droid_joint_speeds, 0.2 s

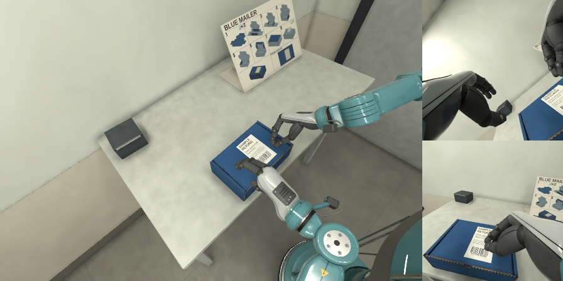R joints 61 37 -73 116 26 -65 103, 500 -42 144, 11 56 -82, 98 -20 0, 0, tips 15 40 124, 22 50 125, 5 49 125. L joints 34 36 -66 131 -40 -78 74, 478 113 187, 75 -2 -67, -67 1 -75, 46, tips 15 -16 124, 21 -78 125, 4 -78 125. Torso joints 360. Base. Camera 351 306 675, 47 -34 -82, -69 -72 -10

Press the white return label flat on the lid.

[0.15, 0.66, 0.13, 0.23, 0.50, 0.28, -0.26, 1.00, 0.000, 0.000, 0.000, 0.000, 0.000, 0.000, 0.000, 0.000, 0.000, 0.01, 0.02, 0.01, 0.02, 0.02, 0.00, 0.00, 0.51, 0.000, 0.000, 0.000, 0.000, 0.000, 0.000, 0.000, 0.000, 0.000, -0.005, 0.000, 0.000, 0.00]
